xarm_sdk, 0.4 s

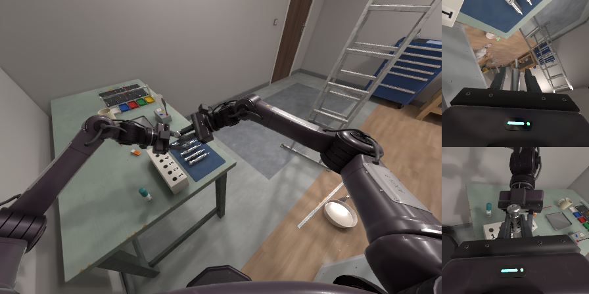R 570 113 255, -4 91 -41, 89 22 40, 18. L 596 104 202, 24 -83 -49, 89 -2 46, 41. Camera 138 -6 629, 70 -6 -71, -8 -100 0
right.set_servo_cartesian([569.7, 113.0, 255.0, 136.1, -55.3, 142.1])
right.set_gripper_position(142)
left.set_servo_cartesian([596.1, 104.5, 202.5, 137.1, 47.6, 54.6])
left.set_gripper_position(316)

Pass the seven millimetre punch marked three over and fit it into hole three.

right.set_servo_cartesian([569.7, 112.4, 255.4, 135.9, -55.3, 142.3])
right.set_gripper_position(0)
left.set_servo_cartesian([595.3, 108.7, 204.5, 137.1, 47.5, 54.6])
left.set_gripper_position(358)
